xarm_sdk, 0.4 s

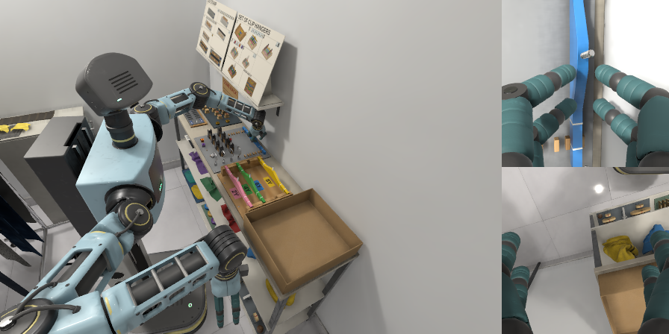R 290 -375 215, 0 0 -100, 0 100 0, 112, tips 19 -66 131, 19 66 131, -19 66 131, -19 -66 131. L 586 500 55, 14 46 -88, 92 26 29, 16, tips 19 16 131, 19 -16 131, -19 -16 131, -19 16 131. Base. Camera 260 -618 874, 20 71 -67, 98 -20 7
right.set_servo_cartesian([290.2, -375.0, 214.5, 180.0, -0.1, -179.9])
right.set_gripper_position(850)
right.move_thumb(18.6, -65.8, 131.2)
right.move_index(18.6, 65.7, 131.2)
right.move_middle(-18.6, 65.7, 131.2)
right.move_ring(-18.6, -65.7, 131.2)
left.set_servo_cartesian([586.2, 500.2, 55.3, 161.8, -22.5, 113.2])
left.set_gripper_position(123)
left.move_thumb(18.6, 16.2, 131.1)
left.move_index(18.6, -16.1, 130.8)
left.move_middle(-18.6, -16.2, 130.8)
left.move_ring(-18.6, 15.7, 131.0)
base.move(0.0, 0.0, 0.0)

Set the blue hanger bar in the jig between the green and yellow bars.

right.set_servo_cartesian([290.1, -375.0, 214.5, 180.0, -0.1, -179.9])
left.set_servo_cartesian([585.9, 500.9, 33.1, 161.7, -22.5, 113.1])
left.set_gripper_position(61)
left.move_thumb(18.6, 11.2, 131.1)
left.move_index(18.6, -12.1, 130.8)
left.move_middle(-18.6, -12.2, 130.8)
left.move_ring(-18.6, 10.7, 131.0)
base.move(0.0, 0.2, 0.0)
